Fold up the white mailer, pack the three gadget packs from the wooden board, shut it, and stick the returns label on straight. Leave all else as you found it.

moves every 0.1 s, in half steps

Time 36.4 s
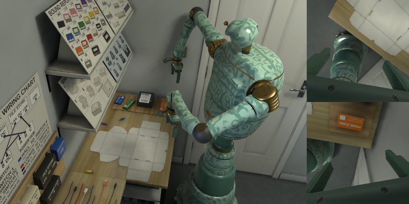C537 R554780687501600500476500597110e576656683 L537771541500600501475499597110e565713473

R500500500500500500495 L500500500500500500495
R491500487 L497502492
R478500465500500504488 L490504481500500502489
R458502437499500506500 L480508464499500506500
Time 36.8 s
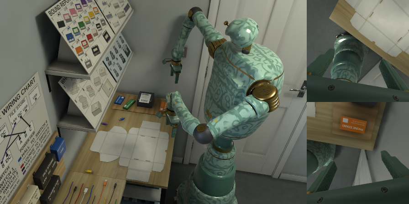C537 R551780683499600500476500597093e574656682 L536772539499600501475499597094e565713472

R439504411497500508489 L469512448497502508489
R429506394497500508500e484532502 L464514440497500508500
R427508390497502508489 L462514440497500510489
R430506398497502510500 L466514444497502510500
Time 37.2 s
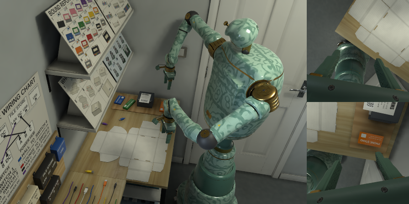C537 R536782661494600498476500597071e569662682 L528775527493600499476499597072e569714465

R437504409497502510500 L469512448499502508500
R441504415499502510489 L471512451499500508488
R442504423499502508500e571684514 L473510453497500508500
R444502426499502508500e548684483 L473510455497500508500
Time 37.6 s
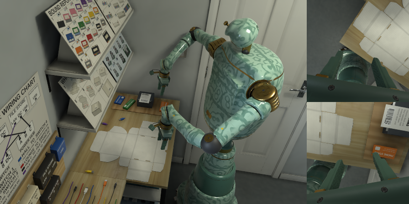C537 R524783644488599497478500597060e579690687 L522777516487599497477500597060e572715460

R439504413497500508489 L471512451497500508489
R432508402499500510500 L468514444499500508500
R425506391499500510489 L464514438499502508489
R423504389499500510500 L462514438497502510500
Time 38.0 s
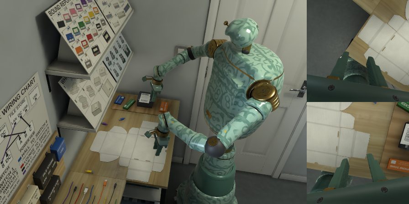C537 R510784622482598496478500597038e576719674 L515780504482598496477499597038e575715455

R425506391497500510489 L462514440497500510489
R427506394497500512500 L464514440497500510500
R427506394499500512489 L464514440497500510489
R425506393499500510500 L464514440497500510500
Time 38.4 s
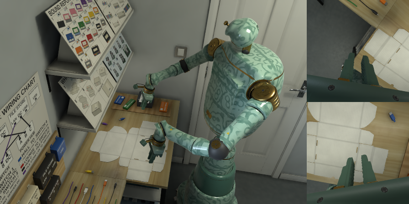C537 R496785602476597495478500598016e563732654 L508783493476597494477500597016e578716452

R425506393497500510500 L464514438499500510500
R427506394497500510500 L464514438499502510500
R434506404499500510484 L468512446497502510484
R450504426499500510500 L474508459
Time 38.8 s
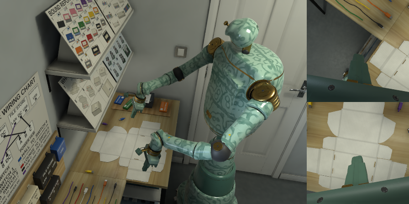C537 R479787578470595493478500598000e552736632 L500787480469595493478500598000e579716451

R469504454 L485504474500500504500
R486502482 L495500489
hold
hold
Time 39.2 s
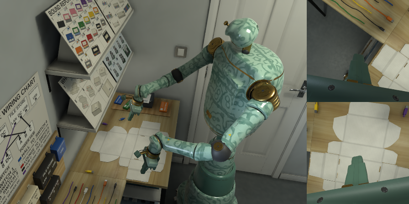C537 R477787574468595493478500598000e549735626 L499787477468595493478500598000e580716451

hold
L500500500
hold
B500500492
B499501477
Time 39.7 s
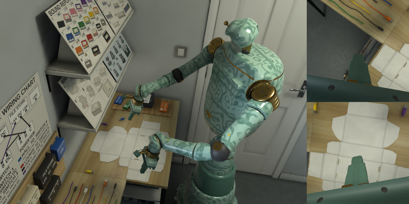C537 R477787576468594494480500598000e550735626 L497787479468595494480500598000e579716451

B497503460
B496503447
B496504437
B496504431
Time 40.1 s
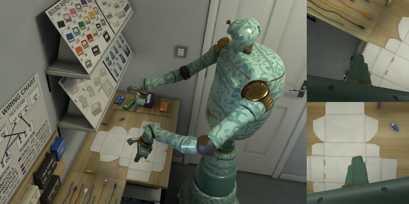C537 R484787599467594499496500600000e562735635 L489787499467595499496500600000e566716457

B496504431
B496504437
B497503448
B498502462
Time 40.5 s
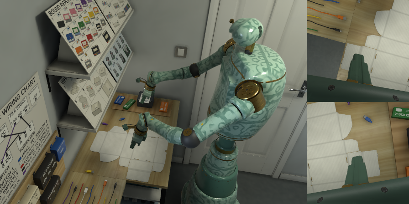C537 R495787621467594504513500599000e579735644 L483787522468595504513500599000e551716468

B499501479
hold
hold
hold
